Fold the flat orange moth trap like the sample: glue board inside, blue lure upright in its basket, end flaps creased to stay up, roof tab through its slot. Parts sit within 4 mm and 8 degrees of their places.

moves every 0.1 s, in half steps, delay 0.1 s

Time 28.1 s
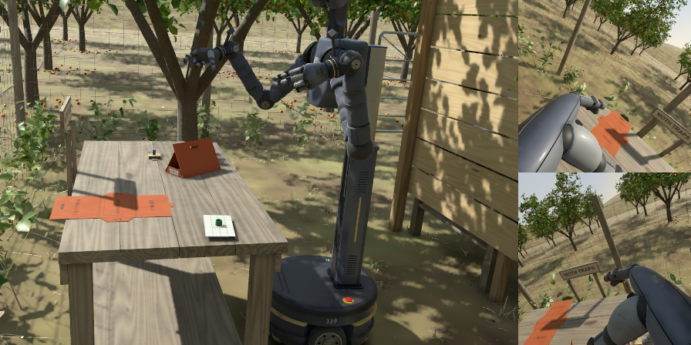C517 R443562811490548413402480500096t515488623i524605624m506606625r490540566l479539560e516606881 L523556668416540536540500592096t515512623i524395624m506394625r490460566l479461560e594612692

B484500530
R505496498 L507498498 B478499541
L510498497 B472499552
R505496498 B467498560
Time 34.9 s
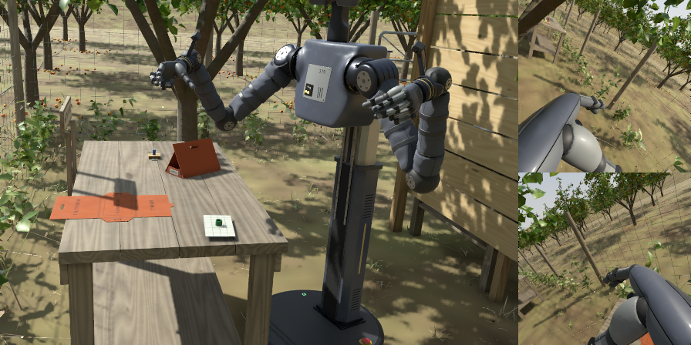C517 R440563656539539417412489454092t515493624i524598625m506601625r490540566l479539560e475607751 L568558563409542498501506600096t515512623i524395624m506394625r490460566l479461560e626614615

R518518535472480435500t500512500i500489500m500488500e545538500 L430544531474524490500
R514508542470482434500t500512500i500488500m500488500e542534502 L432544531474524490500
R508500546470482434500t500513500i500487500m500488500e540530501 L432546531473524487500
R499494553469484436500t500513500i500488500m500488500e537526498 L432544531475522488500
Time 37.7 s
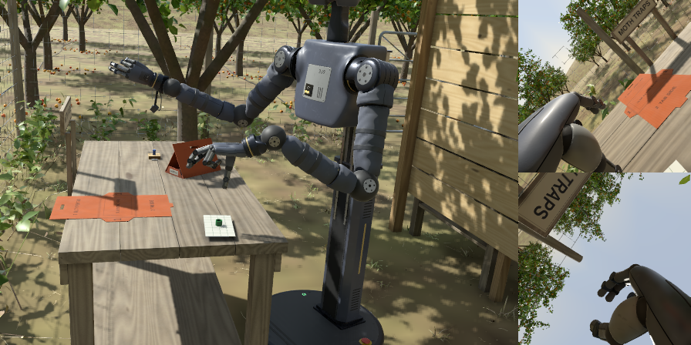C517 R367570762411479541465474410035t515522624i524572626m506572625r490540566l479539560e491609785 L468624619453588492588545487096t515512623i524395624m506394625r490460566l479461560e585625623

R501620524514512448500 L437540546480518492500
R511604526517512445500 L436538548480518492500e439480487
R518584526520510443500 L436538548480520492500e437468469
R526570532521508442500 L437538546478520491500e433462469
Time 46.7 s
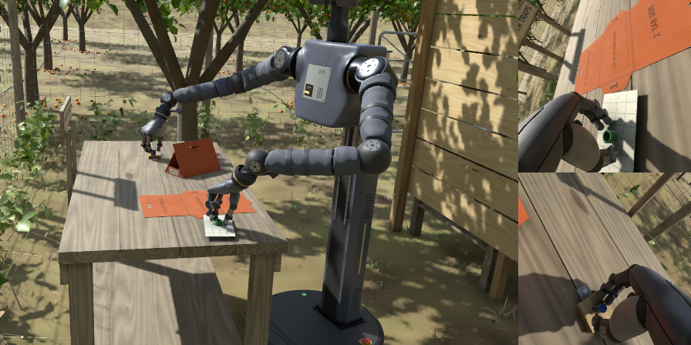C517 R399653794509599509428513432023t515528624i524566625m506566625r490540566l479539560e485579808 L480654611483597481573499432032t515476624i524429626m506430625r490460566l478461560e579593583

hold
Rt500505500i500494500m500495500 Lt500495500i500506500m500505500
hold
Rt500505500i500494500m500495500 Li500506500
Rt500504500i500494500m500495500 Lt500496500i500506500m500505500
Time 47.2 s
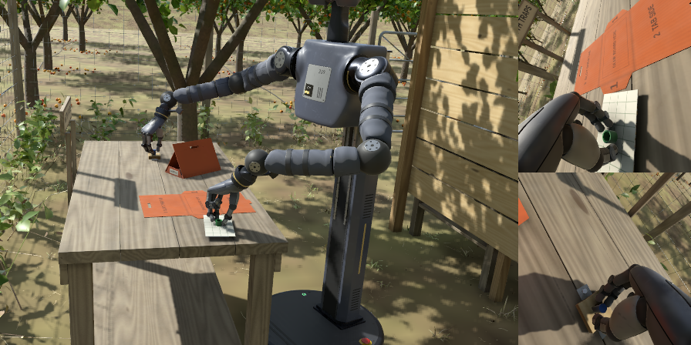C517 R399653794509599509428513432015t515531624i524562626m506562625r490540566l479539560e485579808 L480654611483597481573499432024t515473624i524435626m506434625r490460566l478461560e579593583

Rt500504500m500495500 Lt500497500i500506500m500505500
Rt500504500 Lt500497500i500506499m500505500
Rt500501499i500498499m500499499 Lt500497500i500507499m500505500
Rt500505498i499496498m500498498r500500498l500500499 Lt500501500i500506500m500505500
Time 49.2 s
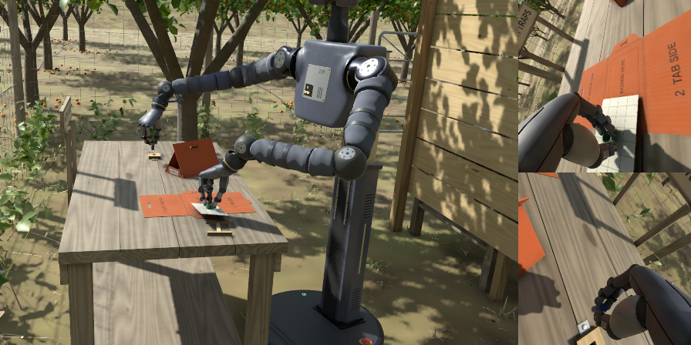C517 R401640775508599510440513421006t515536623i523556625m506557625r490541557l479540552e485573810 L470651639485597480578499438011t515468624i524444625m507439626r490459557l479460552e566601593

R521482397498476499500 L468504599500490500500
R529484400498478499500 L468504599500492500500r500498499l500499499e446520567
R537486401498480499500 L474504582500494500500e454514557
R544488403500482500500 L485500544t500491498i499502499
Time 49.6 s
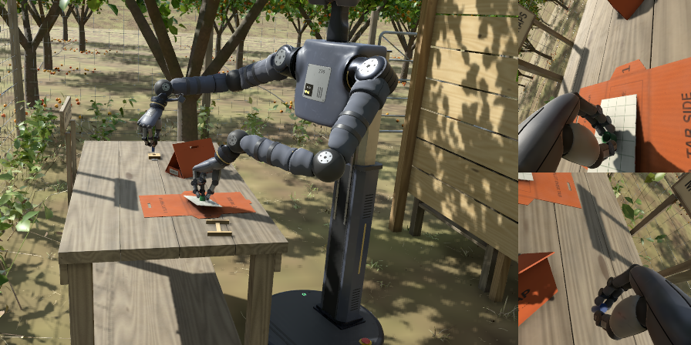C517 R406636753506599511455512412006t515536623i523556625m506557625r490542557l478541551e482576806 L463652659486597479582499443011t515468624i524444625m506440625r490458556l478459551e555607606

R551490404500484500500
R558492407500486500500 Lt500491497m500507497
R561494410498486499500
R563498415498488499500
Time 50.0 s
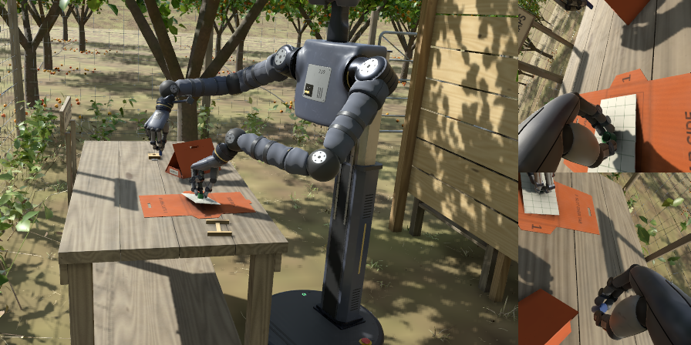C517 R417634733505599512465513407006t515536623i523556625m506557625r490542557l478541551e480579803 L462652662486597479583499444011t515468624i523444625m506440625r490457556l478458551e552608610

R566500419498490499500 Lt499490497
R572500421500492500500
R574500421500492500500
R576500422498492499500
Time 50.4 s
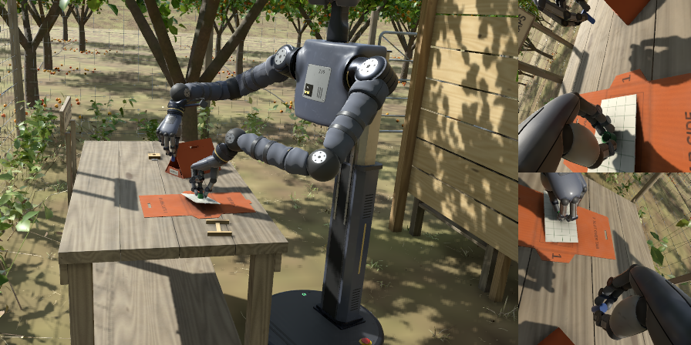C517 R432634716504599512472513405006t515536623i523556625m506557625r490542557l478541551e480584800 L462652662486597479583499444011t515468624i523444625m506440625r490457556l478458551e552608610

R575502424499494497500
R576502427501494498500
R565502438500496500500
R537500467
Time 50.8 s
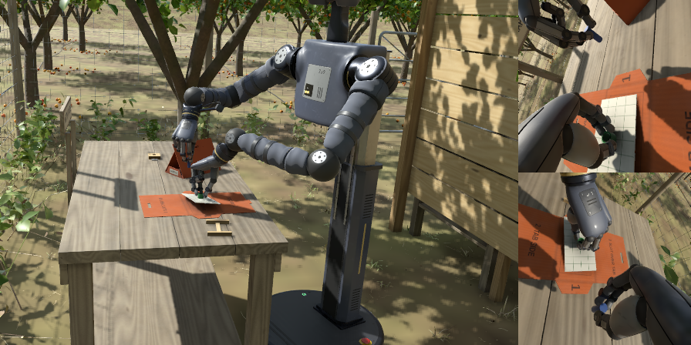C517 R446634702504599512476513404006t515536623i523556625m506557625r490542557l478541551e478591793 L462652662486597479583499444011t515468624i523444625m506440625r490457556l478458551e552608610

R512500492
hold
hold
hold
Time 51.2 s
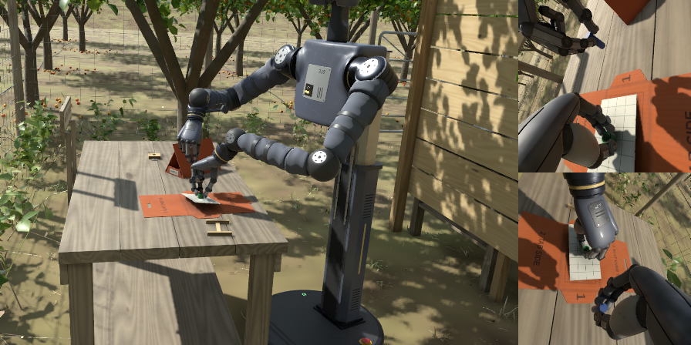C517 R451634698504599512477512403006t515536623i523556625m506557625r490542557l478541551e478593790 L462652662486597479583499444011t515468624i523444625m506440625r490457556l478458551e552608610

L501506498510506495500
L501512498523514492500
L499512497525516491500
L496512499523514492500
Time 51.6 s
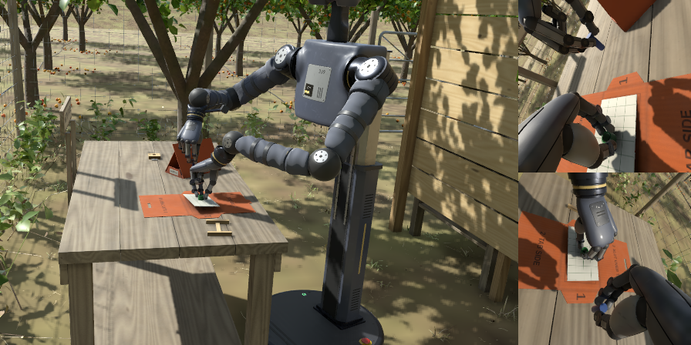C517 R451634698504599512477512403006t515536623i523556625m506557625r490542557l478541551e478593790 L462654663489599490579502438011t515468624i523444625m506440625r490457556l478458551e552607609

L496510499515508495500
L498510499
L502508501
hold
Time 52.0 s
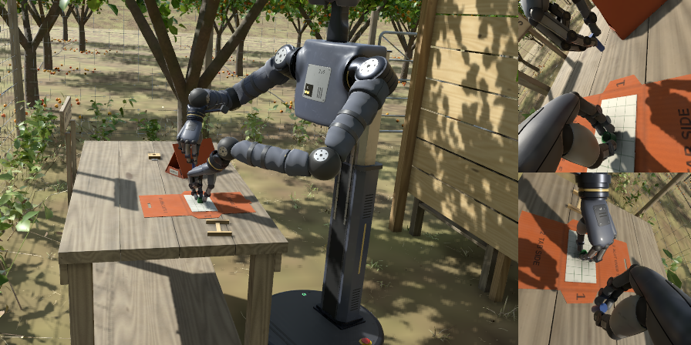C517 R451634698504599512477512403006t515536623i523556625m506557625r490542557l478541551e478593790 L462656663492600499576505435011t515468624i523444625m506440625r490457556l478458551e552606608

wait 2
Lt499495499i500501500m500504499
Lt500501500i500501500m500501500
Lt500502500i500498500m500498500
Lt500503500i500497500m500497500
Lt500503500i500495500m500496500
Lt500505500i500490500m500494500r500501502l500501501
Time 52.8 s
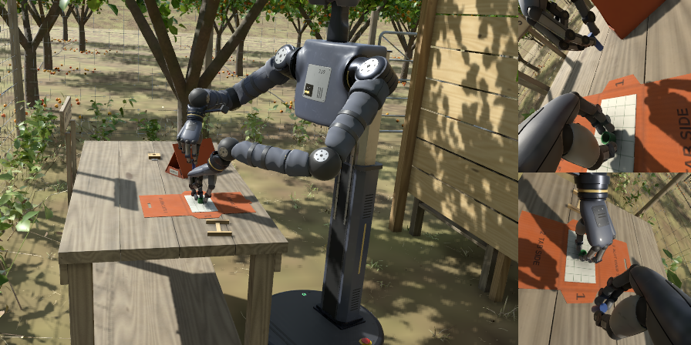C517 R451634698504599512477512403006t515536623i523556625m506557625r490542557l478541551e478593790 L462656663492600499576505435016t515470624i523442625m506437626r490457556l478458551e552606608

Lt500503500r500503504l501502505
Lr500501505l500501504
Lr500501503l501502504
Li500499500r500501506l501501504
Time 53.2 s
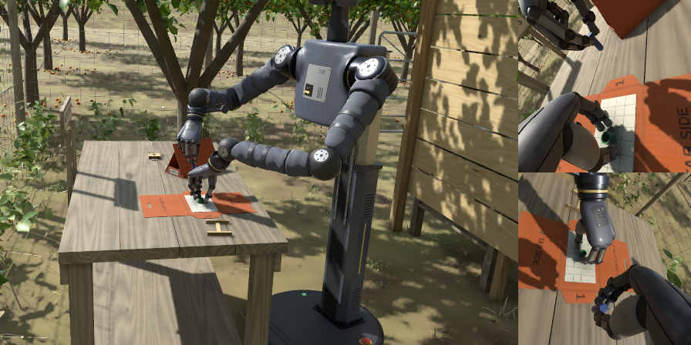C517 R451634698504599512477512403006t515536623i523556625m506557625r490542557l478541551e478593790 L462656663492600499576505435026t515474624i523433625m506432626r490459560l478460555e552606608

L500494500r500501505l501501504
L500488500l500499503
L503478499r500500502l500500501
L504470500l500500501
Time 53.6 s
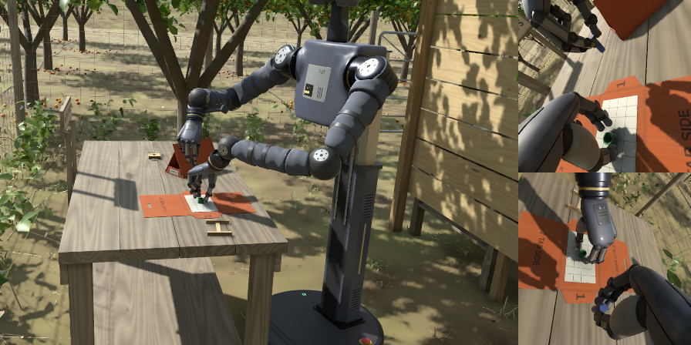C517 R451634698504599512477512403006t515536623i523556625m506557625r490542557l478541551e478593790 L462655663492600499576505435027t515474624i523432625m506432626r490460565l479461559e552606607

L505474487504506501500
L510490463509518504500
R505506481 L514502443515524506500
R515518446 L515506435517526507500
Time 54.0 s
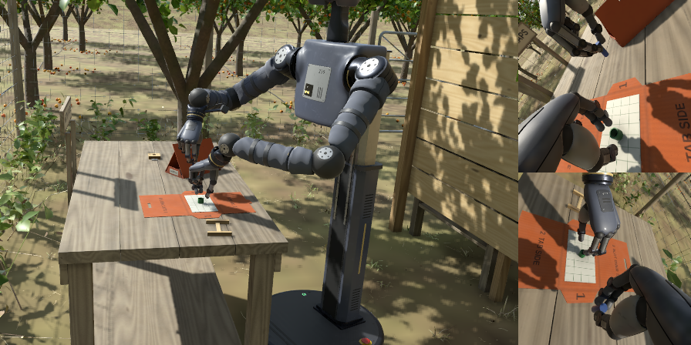C517 R451634698504599512477512403006t515536623i523556625m506557625r490542557l478541551e478593790 L464651658490599503570509429027t515474624i523432625m506432626r490460566l478461560e554604603

R521528420 L512506436517526507500
R522528412501500498500t500505499i500498500m500497499r500501500 L511506438517528507500
R523528414 L513506439517528507500
R525528415 L513506440517528507500
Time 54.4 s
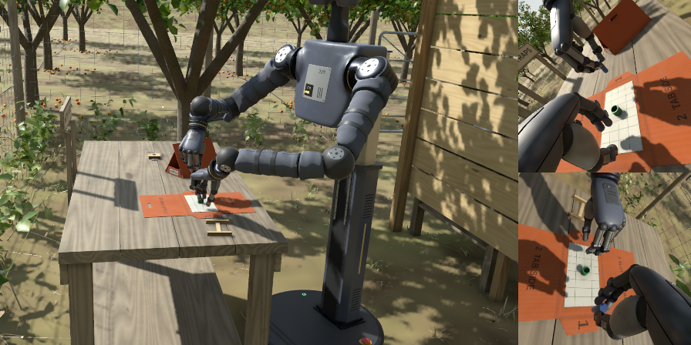C517 R455640681505599512477513404006t515535624i524556625m506557625r490542557l478541551e477601777 L466652645487598518554522419027t515474624i523432625m506432626r490460566l478461560e559602598

R524528417500500500500 L513506440515528506500
R521528418t500507498i499497499m500496498 L513506440514528508500
R516522437i499496499r500500499 L509504454512520507500
R510510469 L504502478506510502500
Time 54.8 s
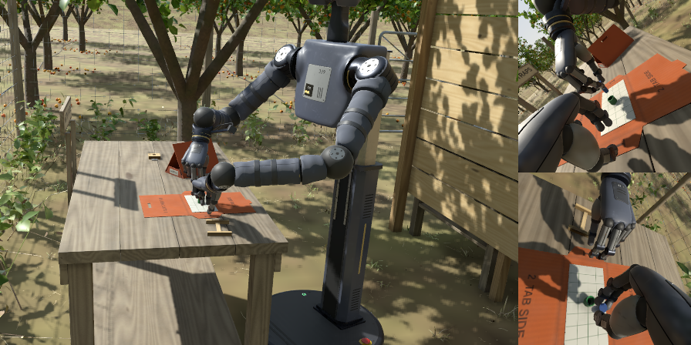C517 R461646664505599513477514404006t515536624i524556625m506557625r490543557l478541551e477608760 L469653633487594531536534413027t515474624i523432625m506432626r490460566l478461560e558602598

R502500494498500499500t500508498l500501500 L501500496
Rm500495498
L501500503500500500500
hold
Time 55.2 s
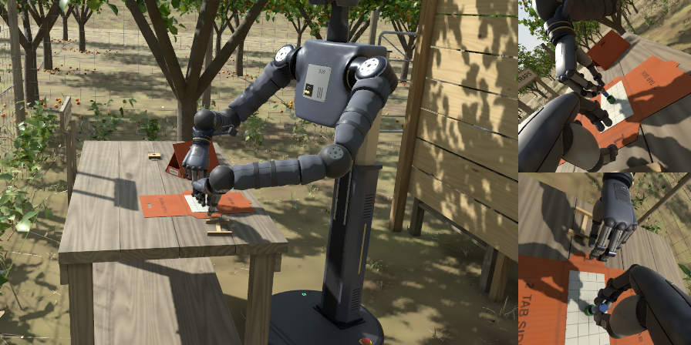C517 R461647662506599512477513403005t515536624i524556626m506557625r490543556l478542551e478609756 L470653632487594533534535413027t515474624i523432625m506432626r490460566l478461560e557601598

hold
R502504501499500497500t501509497i499496498 L500506500t500496500i500504500m500505499
R501510503496502494500 L498510499
R499514502t501510497 L498508499t501500500i500499500m500501499
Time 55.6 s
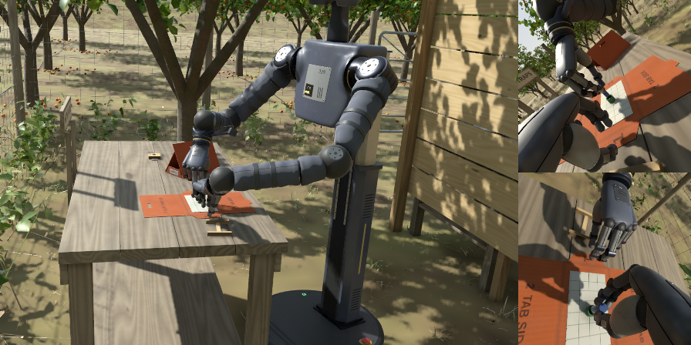C517 R461647662506599512477513403005t515536624i524555625m506557625r490543556l478542551e478609757 L470654631487593533534536413026t515473624i523433625m506432626r490460566l478461560e557602599

R498516499499500497500t501511496i499495498m499494497 Lt501496499i500501499m500502499r500500499l501500499
R500518500 L500500500t500499500i500501500m500501500r500499500l501500500
R502520501t501511496 Lt500497499r500500499
R502522501t500508497i499496499m500495498 Lt500493498i500504499m500503499r500500498l500499498
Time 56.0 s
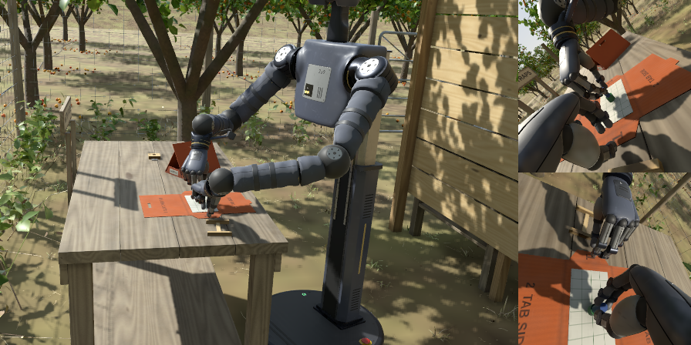C517 R461651662509599510477512403004t515537623i524555625m506557625r490543556l478542551e479610757 L469655631487593533534536413019t515470624i524436625m506436625r490460566l479461559e556602599

R500522500t500506498 Lt501488497i499506499m500506498r500500497l500500497
R500520500 Lm500505498r500500497l501500497
R500518500t500507498m500497499 Lr500500497l501500498
Rt501510497m500499501 Lt499510503i501496501m500495502r500500502l500500502
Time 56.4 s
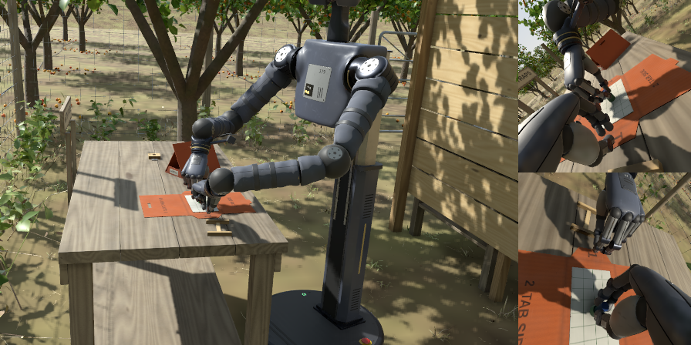C517 R461654661508599510477511403003t515536624i524554625m506554622r490543556l478542551e480611757 L470654631487593533534536413003t516459621i523441624m506442623r490460563l479461556e556602599

R500514504t501513496i499496499 Lr500500502
Rt501514496
Rt501514495i499496498 Lm500499501r500500502l500500502
hold
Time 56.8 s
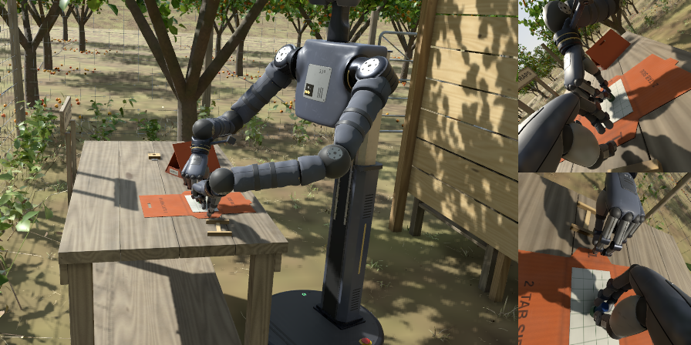C517 R461654661508599509477511403003t515535624i524554625m506553622r490543556l478542551e480611757 L470655632487593533534536413017t515469624i524437625m506437625r490460564l479461559e556602599

Rt501513496m500501502
hold
L496502499
Rt503514496
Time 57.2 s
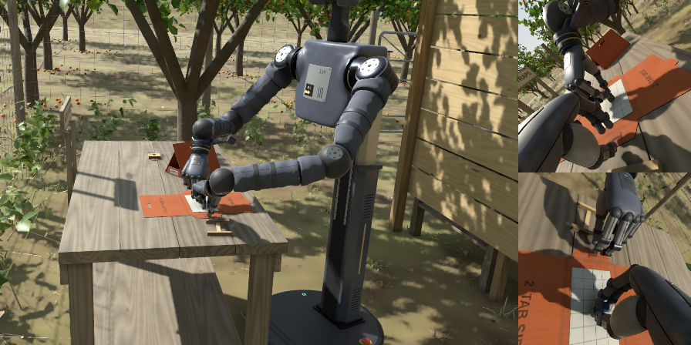C517 R461654661508599509477511403003t514536624i523554624m506554622r490543556l478542551e480611757 L470655632487593533534536413018t515470624i524437625m506437625r490460566l479461560e556602599

hold
hold
L497510501
L498518506499502497500
L496514511
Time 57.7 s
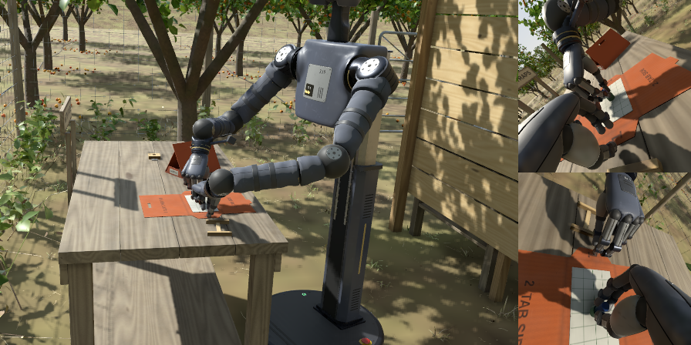C517 R461654661508599509477511403003t514536624i524554625m506554622r490543556l478542551e480611757 L469655632487593533534536413018t515470624i524437625m506437625r490460566l479461560e556602600

L493506512500500500500
L494502515
L495502513
L496500509
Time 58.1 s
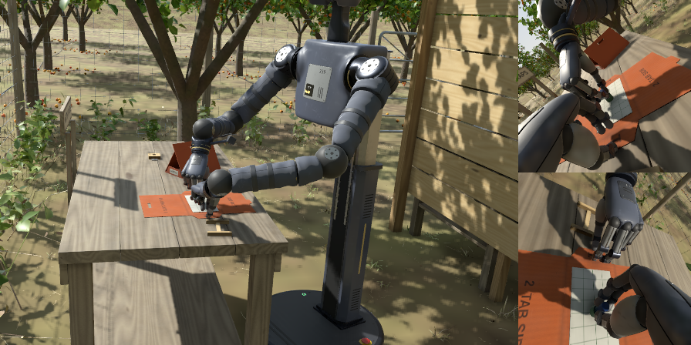C517 R461654661508599509477511403003t514536624i524554625m506554622r490543556l478542551e480611757 L469657634488594533534535413020t515472625i524437625m506437625r490460566l479461560e555603601

Rt504513495i499495499m500502503 L496498509t500497500
L497494507t500495500
L497490507t501493499
Rt503512496i499496498 L495490507t501491498
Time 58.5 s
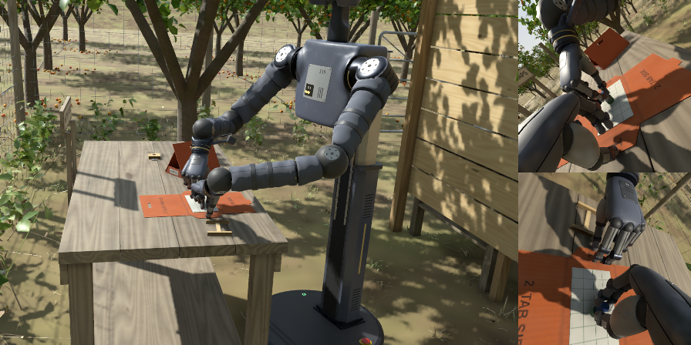C517 R461654661508599509477511403003t514536624i524554625m506554622r490543556l478542551e480611757 L468656635488594533534535412024t514476626i524437625m506437625r490460566l479461560e555603601

L495488507t502490498
L494486509t502489498
Rt504514495 L495486513t502488497
Rt504515495 L494486515502498501500t502487497
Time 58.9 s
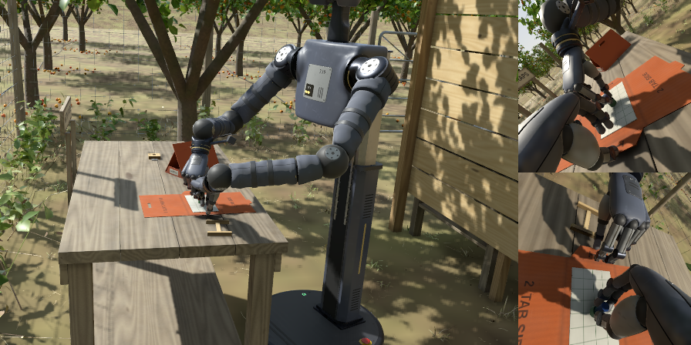C517 R461654661508599510477511403003t514536624i524553625m505553622r490543556l478542551e480611757 L468653636488594532534535412024t514476626i524437625m506437625r490460566l479461560e555602600

L494486515504498500500t502485497
L499490502503500499500t502485496
L508498486500502500500t502486497e507492488
L512520470t500499500
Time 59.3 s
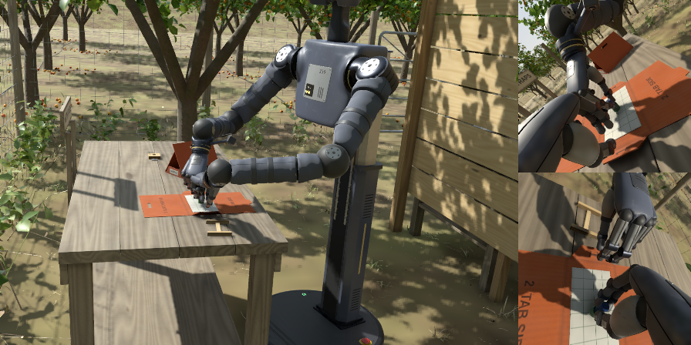C517 R461654661508599509477511403003t514536624i524554625m506554623r490543556l478542551e480611757 L468650637488594533534535413011t516463623i524437625m506437625r490460566l479461560e556602600

L509540467t499507502
L504538484t499509502
L497518503t499506501
L493504512
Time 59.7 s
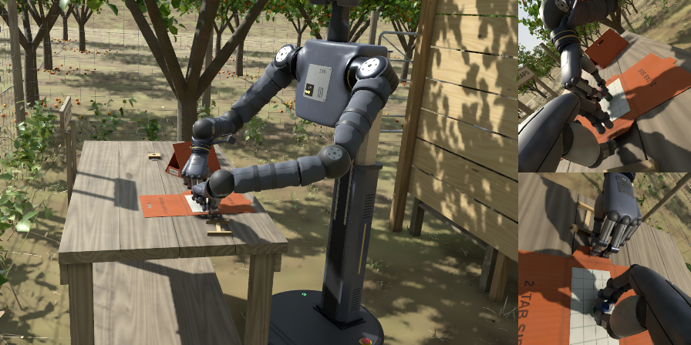C517 R461654661508599509477511403003t514536624i524554625m506554623r490543556l478542551e480611757 L470656632488594533534535413015t516467624i524437625m506437625r490460566l479461560e556602600

L495498513
L494492515
Ri499495498 L493490519t500499500
L492488520502498501500
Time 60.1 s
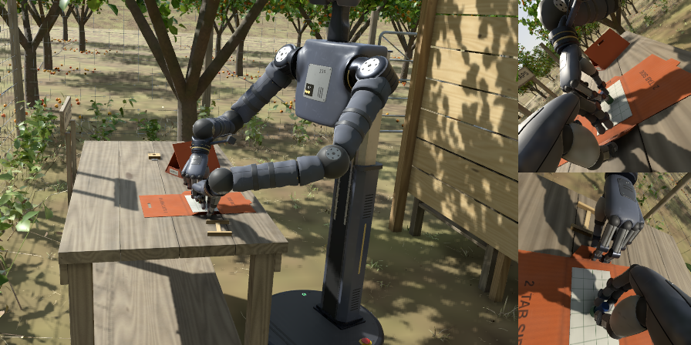C517 R461654661508599509477511403003t514536624i524554625m506554623r490543556l478542551e480611757 L469655635488594533534535413019t515471624i524437625m506437625r490460566l479461560e556602600

L491486522506496500500
L491490522514488501500t500497500
L489494523521478506500
L491500522525474508500t501496499
